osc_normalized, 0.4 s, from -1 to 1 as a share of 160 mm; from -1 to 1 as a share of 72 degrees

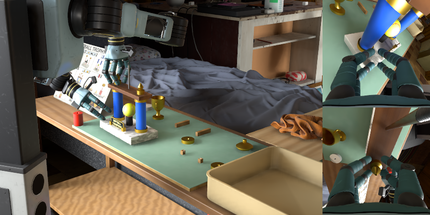R 475 -84 196, 0 0 -100, -94 33 0, 20, tips 18 -18 132, 19 18 131, -19 18 131, -19 -18 131. L 443 -41 72, -7 -87 -49, -85 -21 49, 5, tips 19 11 131, 19 -10 131, -19 -11 131, -19 11 131. Base. Camera -1089 -791 654, 90 31 -31, 32 -95 0

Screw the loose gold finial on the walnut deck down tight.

[0.002, 0.002, -0.001, 0.000, 0.001, 0.607, 0.64, 0.000, 0.000, 0.000, 0.000, 0.000, 0.000, 0.000, 0.000, 0.000, 0.000, 0.000, 0.000, 0.000, 0.000, 0.000, 0.000, 0.000, 0.000, 0.91, 0.000, 0.000, 0.000, 0.000, 0.000, 0.000, 0.000, 0.000, 0.000, 0.000, 0.000, 0.000, 0.000, 0.000, 0.000]
